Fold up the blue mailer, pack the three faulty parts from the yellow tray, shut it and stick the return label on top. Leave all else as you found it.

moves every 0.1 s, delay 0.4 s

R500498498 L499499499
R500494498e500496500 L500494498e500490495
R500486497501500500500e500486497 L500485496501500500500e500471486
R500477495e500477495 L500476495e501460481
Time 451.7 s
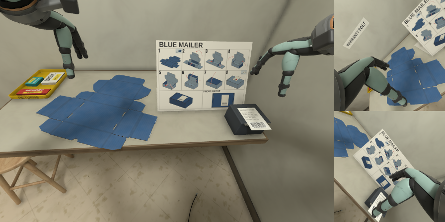C544 R563541329500600500483500599081t513490603i518589604m503590605e624528268 L450535330500600500517500402081t513510603i518411604m503410605e395522272 E490530

R500474495e498476498 L500474495e503461484
R499476498e497480502 L499476498e505467488
R498482502e497484504 L499482502e505475492
R499489504e499485502 L498490504e503481495
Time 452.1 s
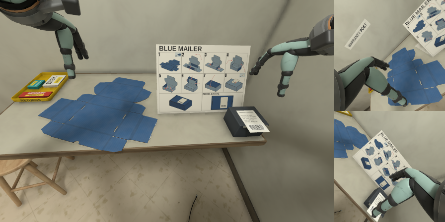C543 R563541331500600501483499598081t513490603i518589604m503590605e624527268 L449535332500600500517501402081t513510603i518411604m503410605e394516269 E490530

R499497503499500500500e500489499 L498498502499500500500e501488497
L499500499e501495499
hold
hold
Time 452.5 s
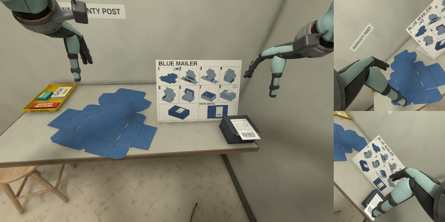C540 R562543337500600500482500598081t513490603i518589604m503590605e622529275 L448537339500600500518500402081t513510603i518411604m503410605e395513270 E490530

hold
hold
L498502499499502499500
L496510503497506499500
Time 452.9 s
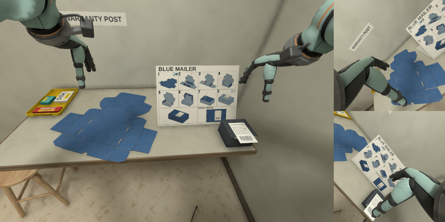C540 R562545339500600499482501598081t513490603i518589604m503590605e622529275 L448539340500600499518500402081t513510603i518411604m503410605e395513271 E490530

L492522508495511498500
L487533512494517497500
L481542514494521496500e486543505
L475550514496522495500e484551503
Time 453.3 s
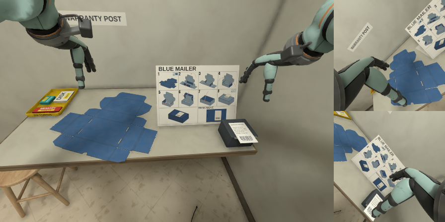C540 R562545339500600500482500598081t513490603i518589604m503590605e622529275 L447541341500600497513497401081t513510603i518411604m503410605e394515271 E490530

L468557513499522494500e483553497
L462560511502522495500e484553492
L458561508505519496500e485551486
L456560504507515498500e487548482
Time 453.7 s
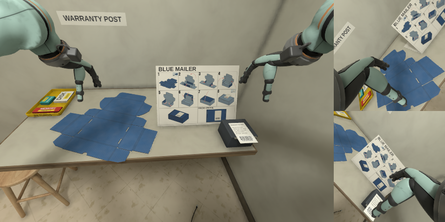C540 R561545339500600500482500598081t513490603i518589604m503590605e622529275 L439560347504599488483489402081t513510603i518411604m503410605e388533273 E490530

L457554499508512500500
L462546496508509502500
L471534495506506502500
L482520496504503502500
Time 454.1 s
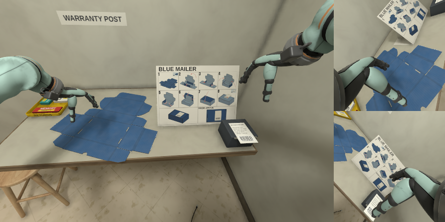C540 R562545339500600500482500598081t513490603i518589604m503590605e622529275 L422588351508599492456496410081t513510603i518411604m503410605e381555267 E490530

L493508497
hold
hold
hold
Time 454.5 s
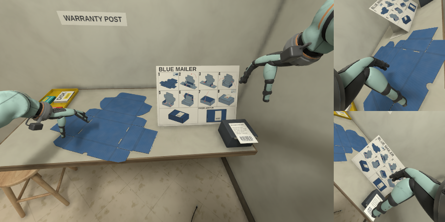C540 R562545339500600500482500598081t513490603i518589604m503590605e622529275 L408604350505600501447503415081t513510603i518411604m503410605e378565260 E490530

hold
hold
L500497499
L500496498
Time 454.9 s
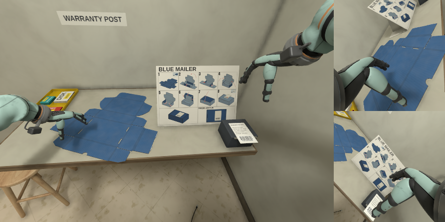C540 R562545339500600500482500598081t513490603i518589604m503590605e622529275 L408604350505600501447503415081t513510603i518411604m503410605e378565259 E490530

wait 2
R486510511501492500500
R472522523501484501500
R468528528500481502500
R467528528500481501500
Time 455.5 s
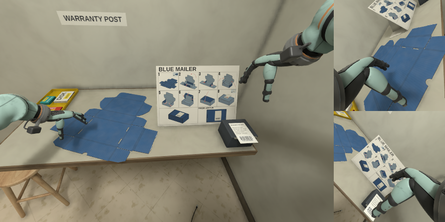C540 R562545339500600500482500598081t513490603i518589604m503590605e622529275 L408604350505600501447503415081t513510603i518411604m503410605e378565259 E490530

R467527527501481501500
R467526527501481502500
R468526527501481502500
R468527527502481502500
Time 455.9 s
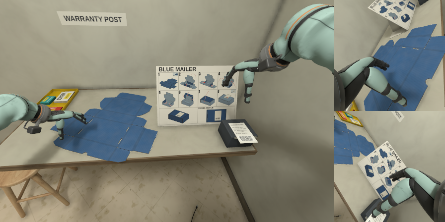C540 R550555349499600499460500592081t513490603i518589604m503590605e615539289 L408604350505600501447503415081t513510603i518411604m503410605e378565259 E490530

R467528528502481502500
R469525526501482501500
R481515515501489501500
hold
